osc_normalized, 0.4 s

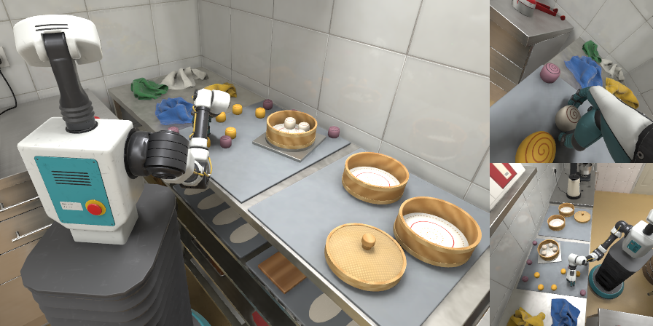R 595 -147 38, 6 6 -100, 72 69 9, 59, tips 15 10 124, 24 83 125, 7 83 125, -10 40 66, -22 39 59. Base. Camera -636 -420 759, 81 6 -58, 8 -100 1

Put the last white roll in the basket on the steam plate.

[0.004, 0.002, -0.011, 0.000, 0.000, 0.000, -0.18, 0.000, 0.020, 0.000, 0.000, -0.016, 0.000, 0.000, -0.016, 0.000, 0.000, 0.000, 0.000, 0.000, 0.000, 0.000, 0.000, 0.000, 0.000]
